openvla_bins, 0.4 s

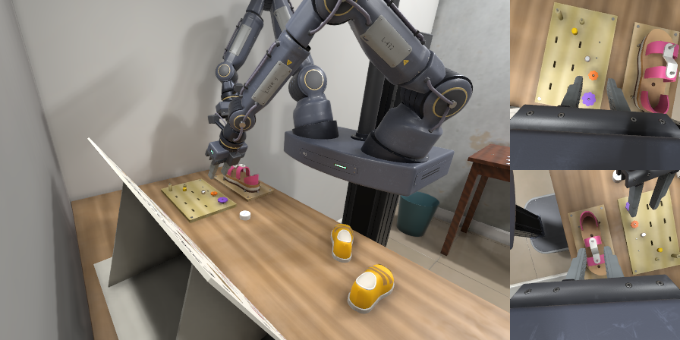R -60 -116 871, 17 98 -1, -87 15 -46, 28. L -115 8 773, -36 67 64, 72 -24 65, 38. Base. Camera 1173, 2 -93 -37

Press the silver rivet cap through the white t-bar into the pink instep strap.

125 58 101 119 158 136 80 94 142 154 127 176 148 89 128 128 128
